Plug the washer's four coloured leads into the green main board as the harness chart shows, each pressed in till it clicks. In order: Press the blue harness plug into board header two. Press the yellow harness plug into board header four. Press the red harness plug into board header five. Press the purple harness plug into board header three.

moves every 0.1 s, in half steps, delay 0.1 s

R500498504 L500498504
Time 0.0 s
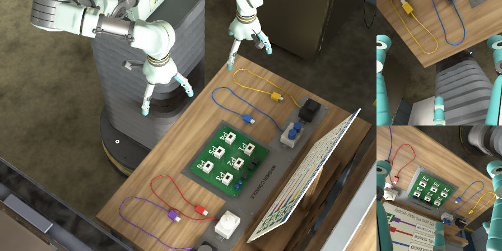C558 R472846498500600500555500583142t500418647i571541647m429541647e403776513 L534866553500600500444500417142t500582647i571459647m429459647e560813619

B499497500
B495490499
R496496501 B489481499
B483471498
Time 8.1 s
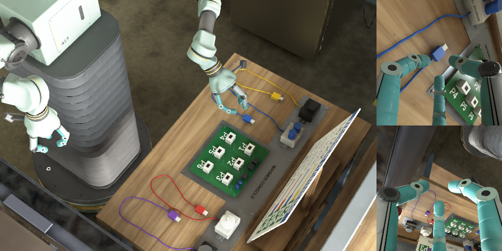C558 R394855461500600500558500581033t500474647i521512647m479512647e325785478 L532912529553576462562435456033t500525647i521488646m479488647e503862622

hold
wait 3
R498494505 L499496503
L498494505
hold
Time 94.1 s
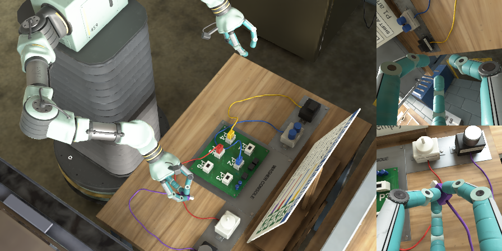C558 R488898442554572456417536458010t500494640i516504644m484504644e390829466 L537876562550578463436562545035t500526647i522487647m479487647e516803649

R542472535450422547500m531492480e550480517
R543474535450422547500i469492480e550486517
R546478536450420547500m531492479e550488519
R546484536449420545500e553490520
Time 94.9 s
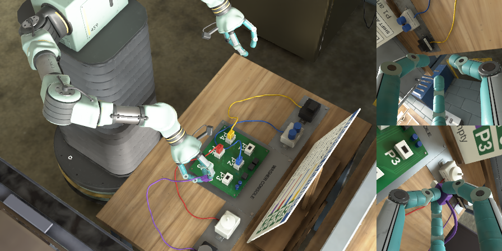C558 R504892454552576461488461409010t500494640i516504644m484503644e406822473 L537876562550578463436562545035t500526647i522487647m479487647e516803649

R547510540453424540500e562508528
R547516540457428538500
R546526536460432535500t500510494i472488482m529489482e560518528
R543534533463436531500e557530525
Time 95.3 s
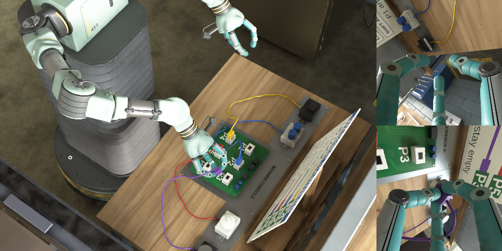C558 R512894461551578463537441428010t500494641i516504644m484504644e415822477 L537875562550578463436562545035t500526647i522487647m479487647e516803649

R534544528469448525500m529489481
R526546522477460518500t500511494i471489481
R514542514485476510500
R505534509493488505500
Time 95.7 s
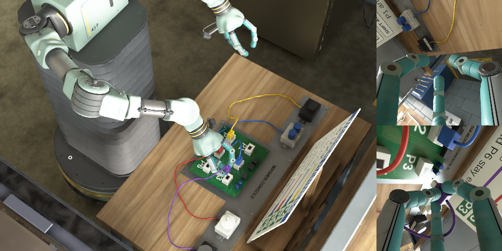C558 R519902465550579464563438453009t500494641i516504645m484503645e423826481 L537876562550578463435562545035t500526647i522487647m479487647e516803649

R500524504m530489480
R496514501
R498506501
hold
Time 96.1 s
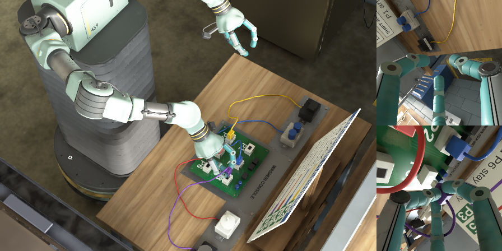C558 R519906466550579464566438457009t500495641i516504645m484503645e425829481 L537875562550578463436562545035t500526647i522487647m479487647e516803649

hold
R496498501
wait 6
R496498500
hold
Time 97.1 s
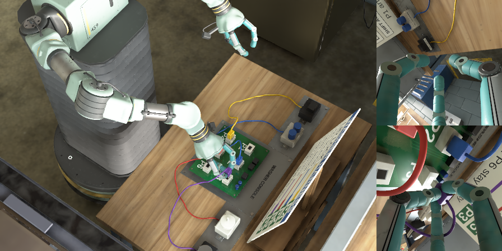C558 R519907466550579464566438456009t500495641i516504645m484503645e425830481 L537876562550578463435562545035t500526647i522487647m479487647e516803649

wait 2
R497498503
R495500504
R495502504
R495504504
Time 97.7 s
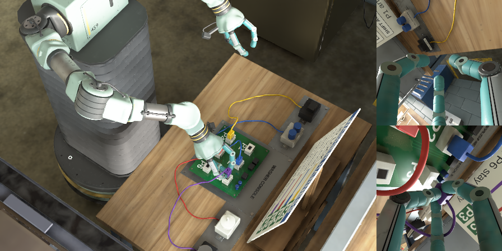C558 R519907465550579464566438456009t500495641i516504645m484503645e425830481 L537876562550578463436562545035t500526647i522487647m479487647e516803649

R496504501
R496506501
R498506501
R498506501
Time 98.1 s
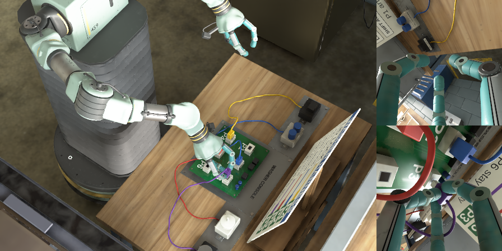C558 R519908466550579464566438456009t500495641i516504645m484503645e425831481 L537876562550578463436562545035t500526647i522487647m479487647e516803649

R498506501
R496508501
hold
R498508501
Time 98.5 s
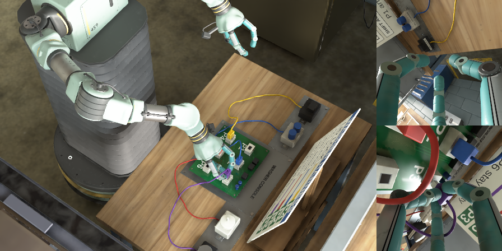C558 R519909466551579464565438456009t500495640i516504645m484504645e425831481 L537875562550578463436562545035t500526647i522487647m479487647e516803649

hold
Ri470487480m530488480
hold
Rt500510494
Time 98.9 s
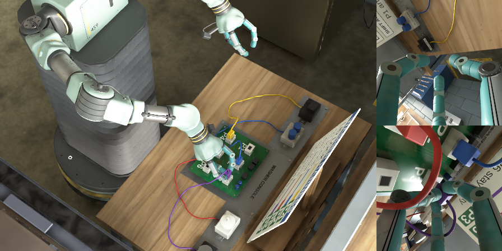C558 R519910466550579464565438456009t500495640i516504645m484504645e426832481 L537876562550578463435562545035t500526647i522487647m479487647e516803649

hold
R496502501
R496508501
R496514501
R496520501
R496522501
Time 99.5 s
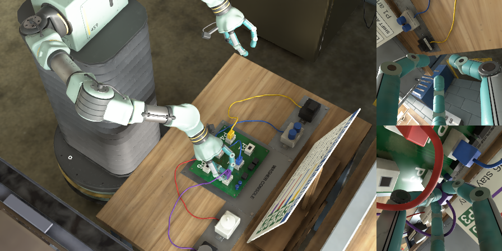C558 R519910466551578464565438457009t500495640i516504645m484504645e426832481 L537875562550578463436562545035t500526647i522487647m479487647e516803649

R496524501
R498526501
R497526499
R497522499
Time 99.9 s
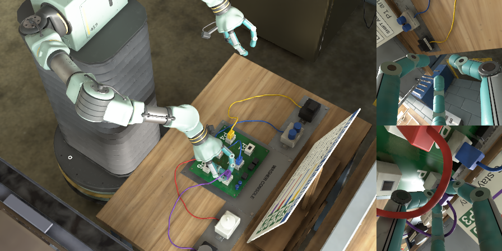C558 R519912466551578464565437457008t500496640i516505645m484505645e426834481 L536875563550578463436562544035t500526647i522487647m479487647e516803649

R496508501
R496500501
hold
R496500501
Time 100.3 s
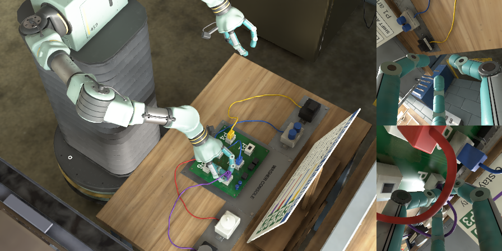C558 R519912466551578464565438457008t500496640i516505645m484505645e426834481 L537876562550578463435562545035t500526647i522487647m479487647e516803649

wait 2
R496500501t500507495i473488482m527488482
Rt500496501i485495492m515495492
R496498501t500484505i500504499m500504499
Rt500480506i506507501m494507501
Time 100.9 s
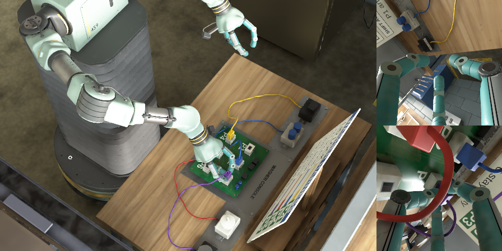C558 R519912466551579464565438457009t500496640i516504645m484504645e426833481 L537876562550578463436562545035t500526647i522487647m479487647e516803649

R496496501t500483505i507508502m493508501
R496490501t500492502i506508502m495508501
R493480503t500498501i502503501m498505501
R487466509
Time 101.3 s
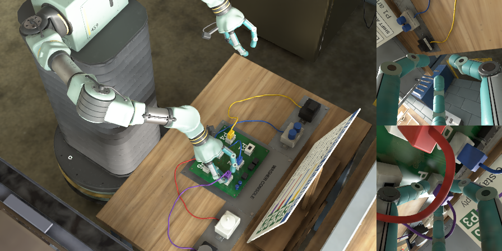C558 R519912466550579464566438456034t500475647i522512647m478512646e426833481 L537876562550578463435562545035t500526647i522487647m479487647e516803649

R476446516i499499500
R469428520
R463410525m500499500
R460404528m501498500
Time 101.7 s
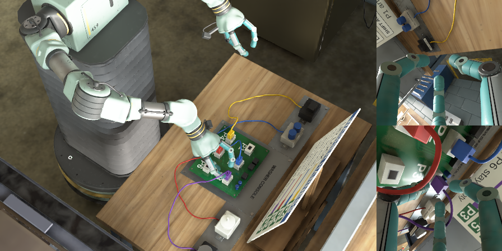C558 R516905468550579464565438456036t500475647i522513647m478514647e423827480 L537876562550578463435562545035t500526647i522487647m479487647e516803649

R460406528
R463416527
R469430520
R477446518
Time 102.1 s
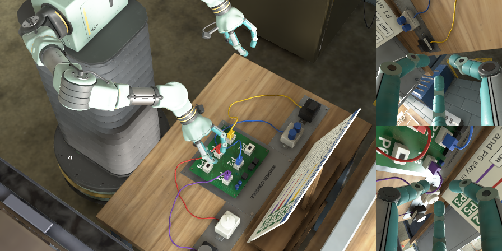C558 R510890472551579464565438457034t500475647i522513647m478513647e416815480 L537875562550578463436562545035t500526647i522487647m479487647e516803649

R485466510
hold
hold
hold
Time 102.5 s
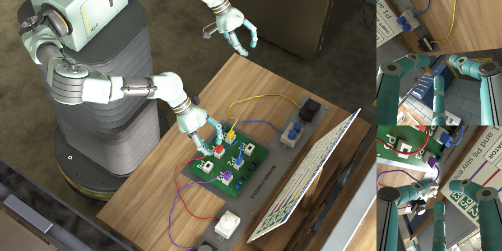C558 R507883474550579464566438457034t500475647i522513647m478512647e412811480 L537875562550578463436562545035t500526647i522487647m479487647e516803649

hold
hold
hold
hold
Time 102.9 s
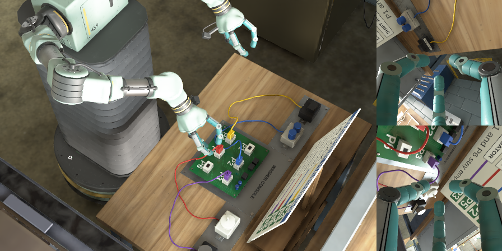C558 R507883474550579464566438456034t500475647i522513647m479512647e412811480 L537876562550578463435562545035t500526647i522487647m479487647e516803649

hold
hold
hold
hold
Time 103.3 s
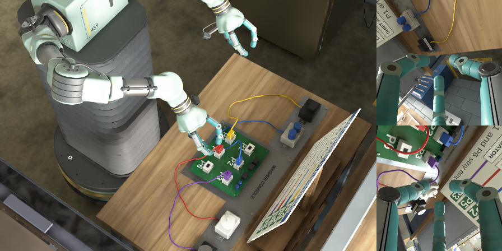C558 R507883474550579464566438456034t500475647i522513647m479512647e412811480 L537876562550578463436562545035t500526647i522487647m479487647e516803649

done
